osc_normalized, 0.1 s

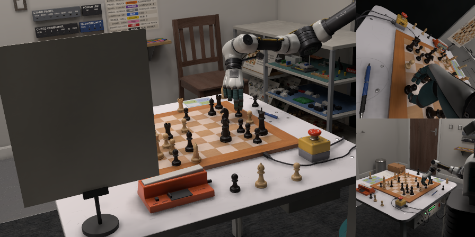R 482 -488 60, 0 1 -100, 74 67 0, 31, tips 15 23 124, 24 68 126, 6 70 125, -10 41 66, -21 39 59. Base. Camera 1660 635 591, -58 -74 -33, -77 63 -7

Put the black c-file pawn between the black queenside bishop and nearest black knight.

[0.001, -0.001, -0.008, 0.000, 0.000, 0.000, 0.52, 0.000, 0.015, 0.000, 0.000, -0.011, 0.000, 0.000, -0.009, 0.000, 0.000, 0.000, 0.000, 0.000, 0.000, 0.000, 0.000, 0.000, 0.000]
